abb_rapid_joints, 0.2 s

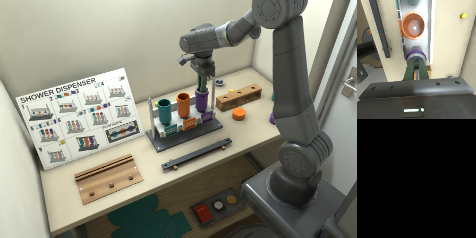R joints -11 31 86 0 63 106, 540 27 206, 0 0 -100, 100 -9 0, 11. Torso joints 511. Base. Camera -230 614 907, 63 -39 -67, -54 -84 -3
MoveAbsJ [-11.0,30.6,86.2,0.0,63.0,106.2], vmax, fine, tool0;
g_MoveTo 10.7;
Set_torso [511.3];
Set_base [0.0,0.0,0.0];

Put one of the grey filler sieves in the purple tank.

MoveAbsJ [-10.9,30.7,86.3,-0.1,62.8,106.1], vmax, fine, tool0;
g_MoveTo 23.7;
Set_base [-0.1,-0.2,0.0];
